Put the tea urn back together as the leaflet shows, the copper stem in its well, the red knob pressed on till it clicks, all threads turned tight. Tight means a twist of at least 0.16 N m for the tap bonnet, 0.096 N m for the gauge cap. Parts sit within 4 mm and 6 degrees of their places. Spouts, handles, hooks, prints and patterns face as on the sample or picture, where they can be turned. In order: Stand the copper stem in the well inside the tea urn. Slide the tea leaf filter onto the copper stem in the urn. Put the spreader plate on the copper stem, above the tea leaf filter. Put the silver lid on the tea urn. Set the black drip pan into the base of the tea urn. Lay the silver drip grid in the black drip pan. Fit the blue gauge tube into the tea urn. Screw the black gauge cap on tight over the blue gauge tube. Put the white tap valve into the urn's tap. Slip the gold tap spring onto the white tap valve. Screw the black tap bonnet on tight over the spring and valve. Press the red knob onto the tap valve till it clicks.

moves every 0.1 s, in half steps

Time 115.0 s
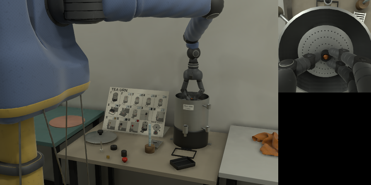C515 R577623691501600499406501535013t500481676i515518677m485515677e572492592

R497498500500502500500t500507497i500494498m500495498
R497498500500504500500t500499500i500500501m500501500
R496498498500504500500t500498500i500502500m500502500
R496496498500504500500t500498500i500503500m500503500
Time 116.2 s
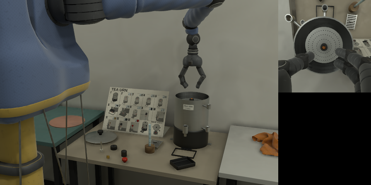C515 R575602692501600500407501538047t500464676i515534678m485534678e574481588

R438460507e490486515
R413498510
R401522511
R402530510499498501500
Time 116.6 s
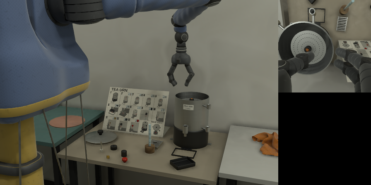C515 R557602694501600499407501537047t500464676i515534678m485534678e572480591

R405534510
R405536510500498500500e476526539
R406538508e476524536
R406540508e475530537
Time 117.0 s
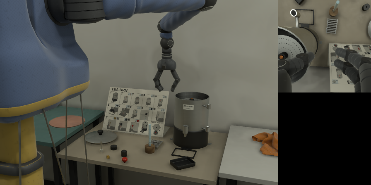C515 R537611696501600499407501536047t500464676i515534678m485534678e567484599

R408542507501498501500e473536536
R409538511
R408546507
R409542509500498500500
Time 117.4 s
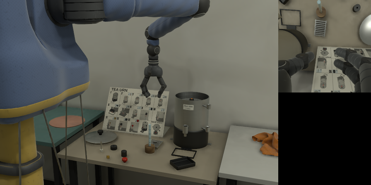C515 R521619698501600500406501535047t500464676i515534678m485534678e561491607

R409544508
R409544509e459536541
R409544509e458536540
R409544509e453542544
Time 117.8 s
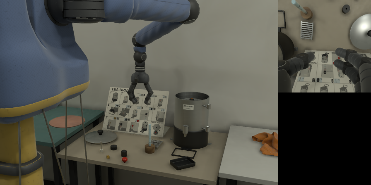C515 R499631701501600499406501534047t500464676i515534678m485534678e552499616

R412546509500498500500e454542538
R411546510e448542541
R411544510503498500500e448542538
R409548506e447544537
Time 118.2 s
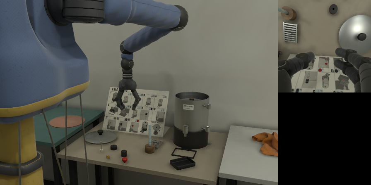C515 R482640702501600499406501533047t500464676i515534678m485534678e541507625

R409546509
R411548510500498500500
R412546509
R411548507
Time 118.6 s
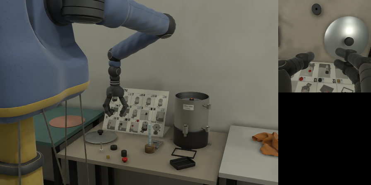C515 R461652705500600499405501532047t500464676i515534678m485534678e528517633

R412548509e433540530
R415548509503498500500
R418548509
R426548506
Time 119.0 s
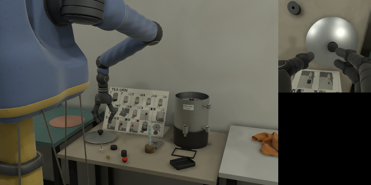C515 R443663707500600500405500531047t500464676i515534678m485534678e513526639

R452546504
R476544501
R494526500
hold
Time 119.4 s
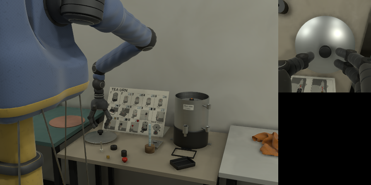C515 R439671707500600500405500531047t500464676i515534678m485534678e506533640

hold
R496496498500498500500
hold
R497498500
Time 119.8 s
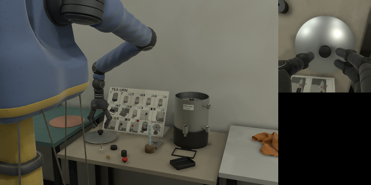C515 R438671707500600500405500530047t500464676i515534678m485534678e506532641

hold
hold
R499498499
R500498497
hold
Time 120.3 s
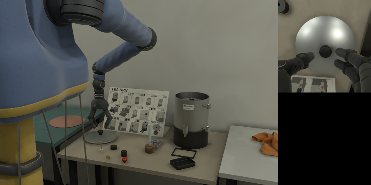C515 R439671707500600500405500530047t500464676i515534678m485534678e506532640

hold
hold
R497520500t500505500i500495500m500496500
R499542499e480524499
R497544497m500496500
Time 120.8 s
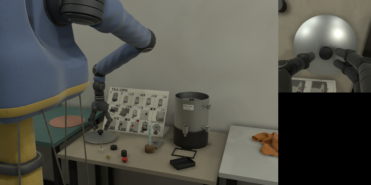C515 R439676707500600500405500531041t500468676i515531678m485532678e504535640

R499528499t500505500i500495500m500496500
R499514499t500505500i500495500m500496500
Rm500496500
Rt500504500i500495500m500496500
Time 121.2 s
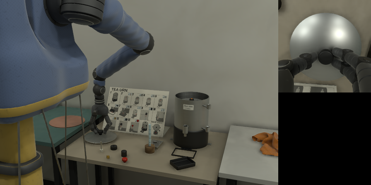C515 R439680707500600500405500530031t500473676i515526678m485527678e503537640

Rt500504500i500495500m500496500
Rt500504500i500501500m500496500
Rt500499500i500501500m500496501
Rt500501499i500498499m500501500
Rt500509497i500490498m500494498
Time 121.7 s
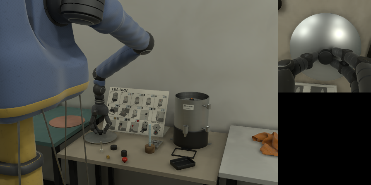C515 R439680707500600500405500530028t500474677i515526678m485524678e503537640

Rt500518494i500485496m500489496
Rt500518494i500486496m500488496
R499494499m500488496
R499476499i500486496
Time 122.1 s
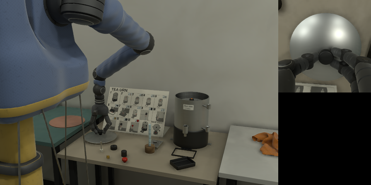C515 R439679707500600500405500530024t500477676i515524678m485523678e503537640

R497452500t500518493i500485495m500487495
R497426500t500520492i500483494m500485495
R499410499t500521491i500482493m500484494e522448506
R497398500t500523490i500480493m500483494e521442508
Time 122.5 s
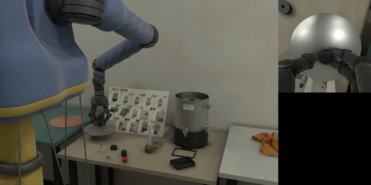C515 R439663707500600501405500530024t500477676i515524678m485523677e508529641

R499394499e522438506
R501394499500502500500e524438505
R510396499e525440501
R528402495e537442493
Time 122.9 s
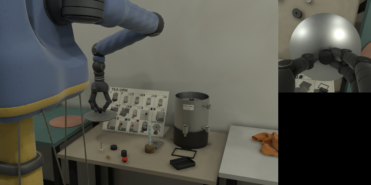C515 R440644707500600501405500531023t500477676i515524678m485523677e515515641

R548410493e549444485
R564420492497502500500e552452479
R575428492e556452472
R581440490e561456465
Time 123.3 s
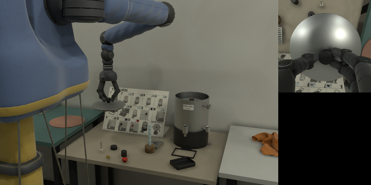C515 R456625705500600501405500532023t500477676i515524678m485523677e527503636

R585444488e558444465
R588448489e550430469
R588452489e552440465
R590458487e554466458
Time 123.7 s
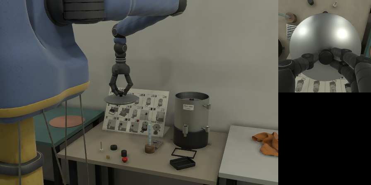C515 R473617703500600501405500532023t500477676i515524678m485523677e540490628

R595460487500502500500e555470454
R597464489
R594464489
R592470487
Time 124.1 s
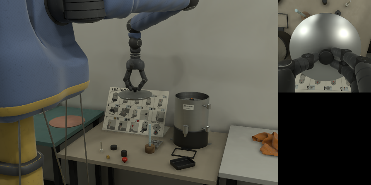C515 R497608700500600501406500533023t500477676i515524678m485523677e552484617

R594466489499502499500e540480457
R595468487e538476456
R595470487e534484460
R598472487e535484456
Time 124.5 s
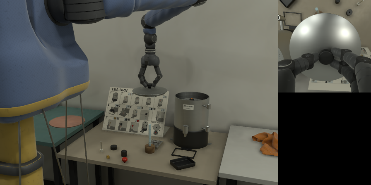C515 R518602698500600500406500533023t500477676i515524678m485523677e561479607

R595472487e529488461
R595474487e527490464
R597472489e527486461
R597474486e524488464
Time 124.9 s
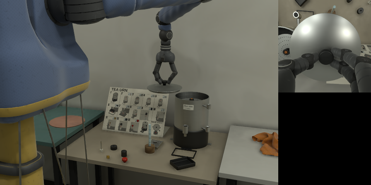C515 R540598695500600500406500533023t500477676i515524678m485523677e568475597

R595476487500502500500e521490467
R598476487
R597478486
R597482486500502497500
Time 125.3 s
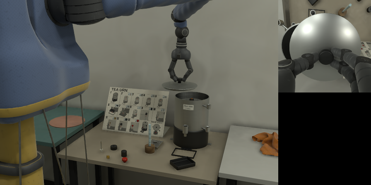C515 R562594692499600500406499534023t500477676i515524678m485523677e572473590

R594488489
R577512491e504514496
R553536492e501526504
R526550495e498534510
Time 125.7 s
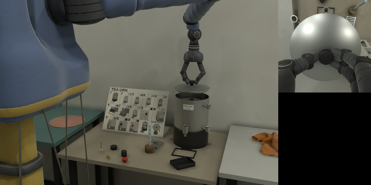C515 R577599690500600500406500535023t500477676i515524678m485523677e574475587

R504548499e495536515
R494528500e495524513
hold
hold
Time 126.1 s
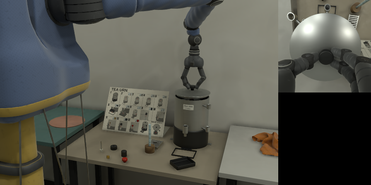C515 R578605691500600500406500535023t500477676i515524678m485523677e574479588

hold
hold
R497496500
hold
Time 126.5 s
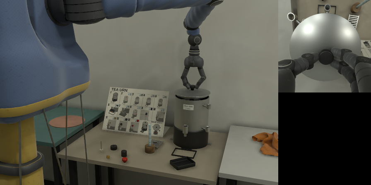C515 R578605691500600500406500535023t500477676i515524678m485523677e574479588

R494494500
R494494500
hold
hold
R497498500
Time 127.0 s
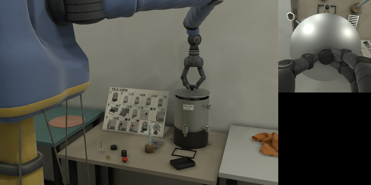C515 R577605691500600500406500535023t500477676i515524678m485523677e574479588

R497502500499500501500
R497506500497500503500
R499506499
R499506499t500522491m500482493
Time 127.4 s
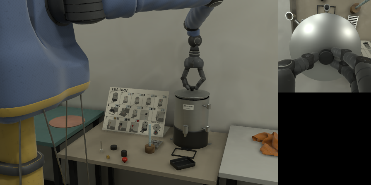C515 R578606691499600499406500535023t500477676i515524678m485523677e573480590

R497506497
R496508498
R496506498
R496506498
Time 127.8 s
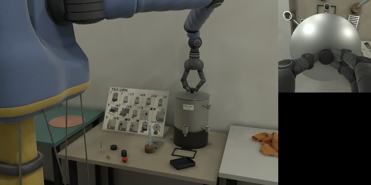C515 R577609691499600499406500535023t500477676i515524678m485523677e573482590

hold
hold
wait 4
R497494497
hold
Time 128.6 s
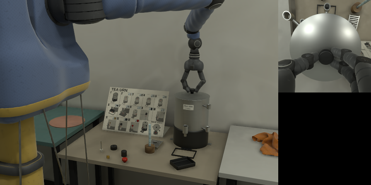C515 R577610691499600499406500535023t500477676i515524678m485523677e573482590

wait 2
R497496500t500519493i500486495m500487496
Rt500500503i500501502m500502502
Rt500468508i500524506m500529507
Rt500443504i500557502m500559503
Rt500444500i500552501m500552501
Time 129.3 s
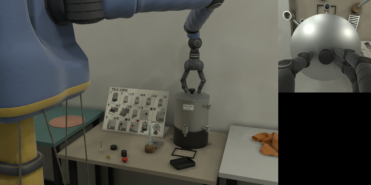C515 R578610691499600499406500535072t500451684i515545684m485547684e573482590

Rt500460494i500536497m500535496
Rt500480495i500521495m500521495
Rt500489496i500513496m500513496
hold
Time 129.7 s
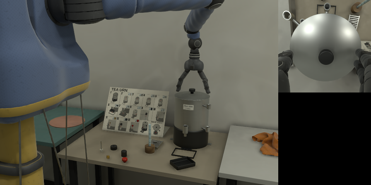C515 R578610691499600499406500535152t500411678i515586680m485588680e573482590

R496484498t500505498i500495498m500494498
R496462498t500511499i500490499m500489499
R496440493501496501500t500512499i500489499m500489499
R492432477503488500500t500503500i500501500m500500501e512464472
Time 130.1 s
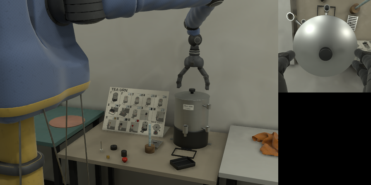C515 R577603690499600499406499534137t500420677i515579678m485579678e574479588

R486452456503484500500t500509502i500494502m500494502e521470455
R477494429503482500500t500500501i500497500m500497500e532492437
R474532411503482500500t500501499i500496499m500497499e538514426
R473550407504482502500t500499499i500499499m500499499e536522425
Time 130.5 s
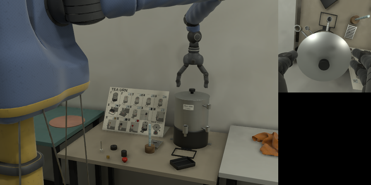C515 R574601677500600502402499522130t500423678i515575679m485575679e581475573

R474552411504482502500t500508501i500495501m500495501
R473552413504482502500t500501500i500499500m500499500
R473554413503482500500t500505501i500495501m500496501
R473554413503482500500t500497499i500502499m500502499
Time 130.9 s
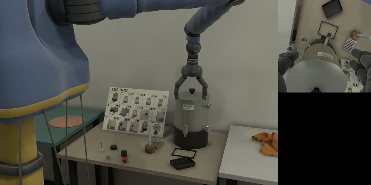C515 R569613658499600505400499508124t500426678i515573679m485573679e588480557

R473556416504484502500e520530434
R474558414504484502500e518528434
R476558416504482502500e515530437
R476560419504482502500
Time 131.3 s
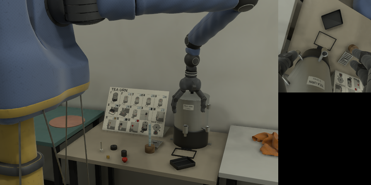C515 R564626640498600508400499495128t500424677i515575678m485575678e592486543

R477560423504482502500
R477566423503482500500
R478570427504482499500e506564434
R479574431506484500500e505560435
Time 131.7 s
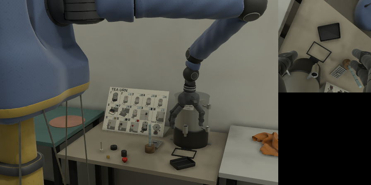C515 R560641624497599510402499481128t500424677i515575678m485575678e594495530

R484580436506484500500e500550456
R485586451506482500500e499542476
R487594466504482502500e497546494
R493594484506484500500e494548511
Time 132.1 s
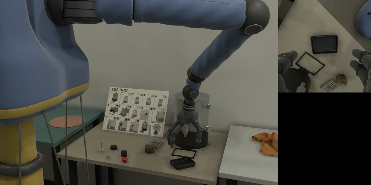C515 R557660613495599512405499468128t500424677i515575678m485575678e594505525

R499588496504484499500e492554515
R499572499504488499500e492560500
R499550499503492500500
R500520497503496500500
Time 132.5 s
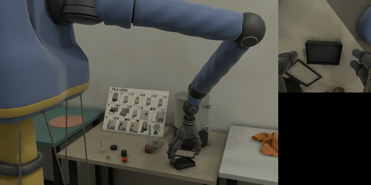C515 R557677612494599514409500460128t500424677i515575678m485575678e592516527

R497502500
hold
hold
R499518501t500506500i500494500m500495500
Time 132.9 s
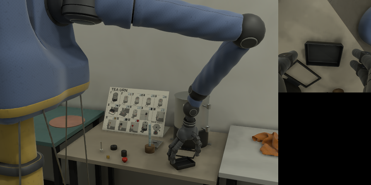C515 R557678612494599515409500459128t500424677i515575678m485575678e592516527

R499540501
R497540500i500494500m500495500
R497528500i500494500m500495500
Ri500494500m500495500
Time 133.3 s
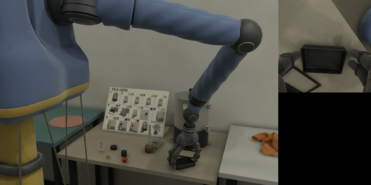C515 R557686613494599514409500459117t500430677i515568678m485569678e591521530

R497500500t500501500i500494500m500495500
Rt500503500i500494500m500495500
Rt500504499i500494500m500495500
Rt500504500i500494500m500495500
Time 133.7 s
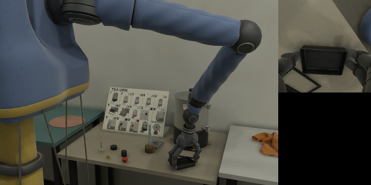C515 R557686613494599515409500459108t500432676i515562678m485563678e591521530

Rt500499500i500499500m500495500
Rm500494500
Rt500506501i500496501m500497501
Rt500513501i500492501m500495501
Rt500517501i500489501m500493501
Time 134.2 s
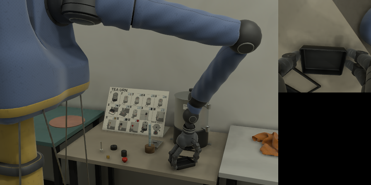C515 R557686613494599515409500459106t500433677i515561678m485561678e591521530

Ri500489500m500491500
Rt500514500i500488500m500489500
hold
hold
R499498499
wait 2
R497478500500504500500
R499458501500508500500
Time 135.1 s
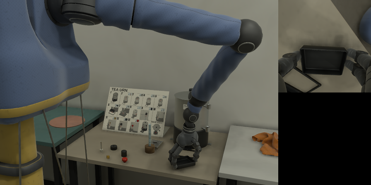C515 R557684613494599515408500461105t500433677i515561678m485561678e591521529

R498448510500518500500
R497452520500528500500e503484500
R497464535500532500500
R498476551500532500500
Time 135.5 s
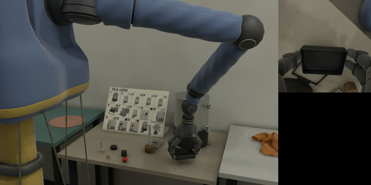C515 R557675618497599516402500480105t500433677i515561678m485561678e592517528

R498484557499534499500
R498488557499534499500
R500490555500534500500
R500492555500532500500e492510544
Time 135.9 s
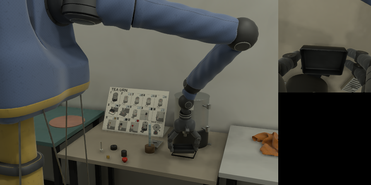C515 R558673631501599516400500506105t500433677i515561678m485561678e590520536

R498496554500532500500e488512552
R497502555501532499500
R499520542500532497500
R501536530499530499500
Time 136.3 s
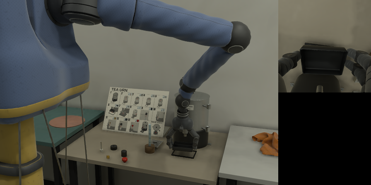C515 R558677641505599515405500530105t500433677i515561678m485561678e587523547

R506538527501518499500
R509530530
R505516520
R500502506500500500500
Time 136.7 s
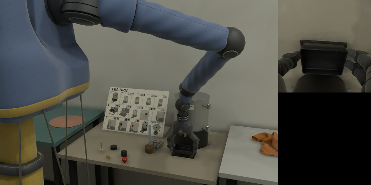C515 R560683646506599515406500535105t500433677i515561678m485561678e585529553

hold
hold
hold
R499500499501500499500
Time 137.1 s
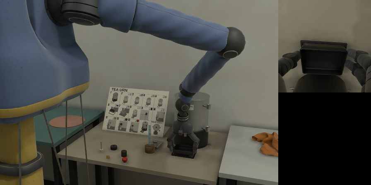C515 R559683646506599515406500535105t500433677i515561678m485561678e585529553

R499504499
R497506497
R497508500
R497508500
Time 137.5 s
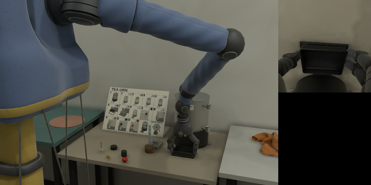C515 R560685646506599516406500535105t500433676i515560678m485561678e584530553

R497508500
R496496498
hold
hold
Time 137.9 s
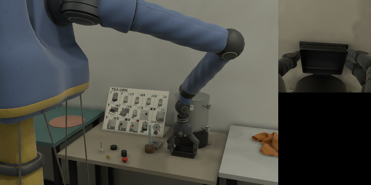C515 R559685646506599516406500535105t500433676i515560678m485560678e584530553

hold
hold
hold
R497498500
R497502500
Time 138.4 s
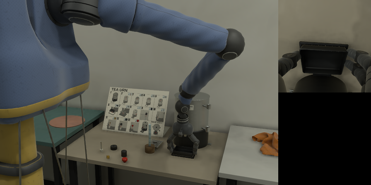C515 R559685646506599516406500535105t500433676i515560678m485560678e584530553

R497506500
R499506499
R499496499
hold
